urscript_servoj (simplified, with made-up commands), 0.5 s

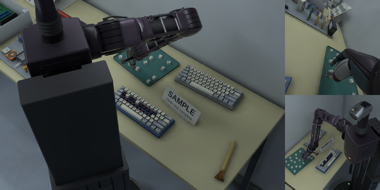R joints 47 75 -103 111 -4 -35 94, 364 -303 72, 0 0 -100, 100 5 0, 11, tips 12 23 104, 12 56 105, 5 36 62, -8 34 56, -18 32 50. Torso joints 809. Base. Camera -781 -10 1260, 62 -18 -76, -31 -95 -2
servoj([0.8279, 1.3005, -1.8010, 1.9456, -0.0669, -0.6076, 1.6427])
rq_move(221)
set_thumb([0.012, 0.023, 0.104])
set_index([0.012, 0.056, 0.105])
set_middle([0.005, 0.036, 0.062])
set_ring([-0.008, 0.034, 0.056])
set_little([-0.018, 0.032, 0.050])
set_torso([0.809])
set_base([0.000, 0.000, 0.0000])

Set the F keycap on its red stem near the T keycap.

servoj([1.0287, 1.0343, -1.7926, 1.4548, 0.4045, -0.6692, 1.6273])
rq_move(220)
set_thumb([0.013, 0.023, 0.104])
set_ring([-0.008, 0.033, 0.056])
set_little([-0.018, 0.033, 0.050])
